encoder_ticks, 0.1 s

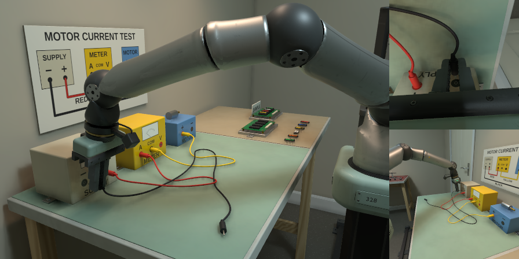R joints 26 64 -56 71 51 59 9, 415 -570 48, 0 -21 -98, 100 -1 0, 12. Torso joints 471. Base. Camera 881 -62 363, -84 -46 -28, -48 88 -1
2346,2781,1408,2856,2626,2715,2145,12,471,0,0,2048

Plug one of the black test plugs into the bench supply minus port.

2348,2782,1408,2853,2626,2716,2145,0,471,0,0,2048
